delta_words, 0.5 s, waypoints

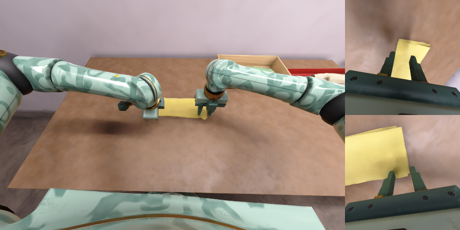R 141 453 303, -2 100 0, 100 2 -5, 36. L -72 427 300, 1 93 37, 0 -37 93, 34. Base. Camera 479, 0 84 54, 100 0 0

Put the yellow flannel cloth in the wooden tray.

R right 2 near 1 tipaway 0 L left 4 up 10 away 3 tipnear 5 ccw 19 tipright 7 open 3 B500500500
